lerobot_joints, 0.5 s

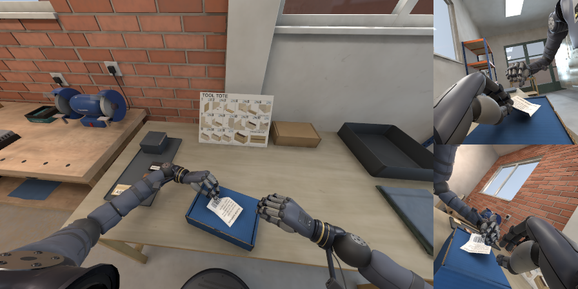R joints -4 64 -34 128 -21 22 64, 343 -87 141, 28 74 -61, 21 58 79, 13, tips 15 33 125, 21 60 125, 4 60 125, -13 60 121, -27 63 109. L joints 18 38 -34 91 -45 74 111, 384 80 107, -40 -77 -51, -22 62 -76, 0, tips 15 -44 123, 21 -53 125, 3 -53 125, -13 -48 122, -28 -50 109. Torso joints 720. Base. Head 11 43. Camera 130 17 617, 72 14 -68, 20 -98 0
{"right_j1.pos": -4.3, "right_j2.pos": 64.4, "right_j3.pos": -34.2, "right_j4.pos": 128.3, "right_j5.pos": -20.6, "right_j6.pos": 22.0, "right_j7.pos": 63.9, "right_grip.pos": 13, "right_thumb_x.pos": 14.9, "right_thumb_y.pos": 32.7, "right_thumb_z.pos": 124.6, "right_index_x.pos": 21.1, "right_index_y.pos": 60.0, "right_index_z.pos": 125.4, "right_middle_x.pos": 4.1, "right_middle_y.pos": 60.5, "right_middle_z.pos": 125.1, "right_ring_x.pos": -12.9, "right_ring_y.pos": 60.4, "right_ring_z.pos": 121.5, "right_little_x.pos": -27.2, "right_little_y.pos": 63.1, "right_little_z.pos": 108.9, "left_j1.pos": 18.5, "left_j2.pos": 37.6, "left_j3.pos": -34.0, "left_j4.pos": 90.8, "left_j5.pos": -45.0, "left_j6.pos": 73.9, "left_j7.pos": 110.8, "left_grip.pos": 0, "left_thumb_x.pos": 15.2, "left_thumb_y.pos": -44.5, "left_thumb_z.pos": 122.8, "left_index_x.pos": 21.5, "left_index_y.pos": -53.1, "left_index_z.pos": 125.5, "left_middle_x.pos": 3.3, "left_middle_y.pos": -52.8, "left_middle_z.pos": 124.8, "left_ring_x.pos": -12.9, "left_ring_y.pos": -47.9, "left_ring_z.pos": 121.8, "left_little_x.pos": -27.9, "left_little_y.pos": -50.4, "left_little_z.pos": 108.8, "t1.pos": 720.1, "forward.pos": 0.0, "left.pos": 0.0, "turn_left.pos": 0.0, "pan.pos": 11.5, "tilt.pos": 43.1}

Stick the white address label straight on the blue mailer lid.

{"right_j1.pos": -4.3, "right_j2.pos": 64.5, "right_j3.pos": -34.2, "right_j4.pos": 128.4, "right_j5.pos": -20.6, "right_j6.pos": 21.9, "right_j7.pos": 63.9, "right_grip.pos": 13, "right_thumb_x.pos": 15.1, "right_thumb_y.pos": 32.5, "right_thumb_z.pos": 124.6, "right_index_x.pos": 21.1, "right_index_y.pos": 59.9, "right_index_z.pos": 124.9, "right_middle_x.pos": 4.1, "right_middle_y.pos": 60.6, "right_middle_z.pos": 124.9, "right_ring_x.pos": -12.9, "right_ring_y.pos": 61.1, "right_ring_z.pos": 121.5, "right_little_x.pos": -27.3, "right_little_y.pos": 63.0, "right_little_z.pos": 108.9, "left_j1.pos": 16.9, "left_j2.pos": 40.0, "left_j3.pos": -33.1, "left_j4.pos": 96.4, "left_j5.pos": -43.3, "left_j6.pos": 67.9, "left_j7.pos": 117.0, "left_grip.pos": 0, "left_thumb_x.pos": 17.0, "left_thumb_y.pos": -47.6, "left_thumb_z.pos": 121.4, "left_index_x.pos": 20.5, "left_index_y.pos": -45.4, "left_index_z.pos": 122.1, "left_middle_x.pos": 3.8, "left_middle_y.pos": -50.0, "left_middle_z.pos": 123.5, "left_ring_x.pos": -12.9, "left_ring_y.pos": -47.7, "left_ring_z.pos": 121.7, "left_little_x.pos": -27.5, "left_little_y.pos": -50.8, "left_little_z.pos": 108.8, "t1.pos": 720.0, "forward.pos": 0.0, "left.pos": 0.0, "turn_left.pos": 0.0, "pan.pos": 11.4, "tilt.pos": 43.0}
